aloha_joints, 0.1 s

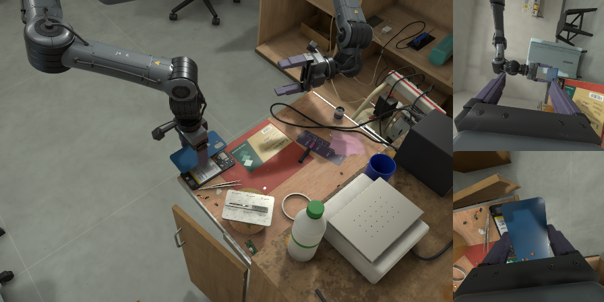R joints 84 3 -105 78 -72 -2 55, 471 26 805, 0 2 -100, -94 -34 -1, 75. L joints 23 75 -48 91 -40 75 115, 393 312 937, 0 -100 0, 0 0 -100, 90. Torso joints 373. Camera 1135 -69 1696, -57 17 -80, 29 96 -1
[0.410, 1.310, -0.836, 1.583, -0.700, 1.302, 2.013, 0.96, 1.470, 0.060, -1.839, 1.363, -1.261, -0.034, 0.959, 0.79, 0.373]

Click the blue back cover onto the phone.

[0.409, 1.310, -0.836, 1.584, -0.700, 1.301, 2.014, 0.96, 1.462, 0.050, -1.846, 1.349, -1.259, -0.039, 0.958, 0.73, 0.373]
